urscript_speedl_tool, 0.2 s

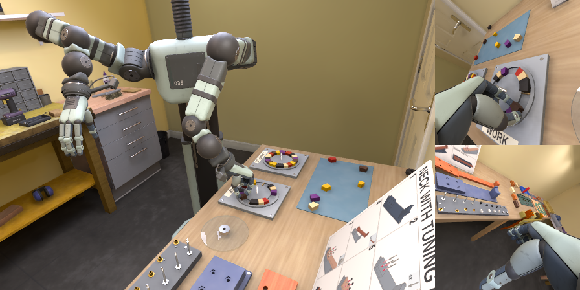R -357 254 603, 0 100 0, 1 0 -100, 81, tips 13 -10 103, 18 89 104, 3 90 105, -11 90 102. L 34 498 671, -5 100 -3, -93 -6 -35, 7, tips 13 -25 104, 13 -50 105, 6 -37 53, -9 -36 47. Base. Camera 526, -4 43 90, 100 9 0

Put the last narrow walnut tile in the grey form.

speedl(in_tool([-0.003, 0.000, 0.001, 0.00, 0.00, 0.00]), a=5) # right
rq_move(0) # right
set_thumb([0.000, 0.000, 0.000]) # right
set_index([0.000, 0.000, 0.000]) # right
set_middle([0.000, 0.000, 0.000]) # right
set_ring([0.000, 0.000, 0.000]) # right
speedl(in_tool([-0.004, 0.008, 0.008, 0.18, -0.05, 0.00]), a=5) # left
rq_move(255) # left
set_thumb([0.000, 0.000, 0.000]) # left
set_index([0.000, 0.000, 0.000]) # left
set_middle([0.000, 0.000, 0.000]) # left
set_ring([0.000, 0.000, 0.000]) # left
set_base([0.000, 0.000, 0.00])
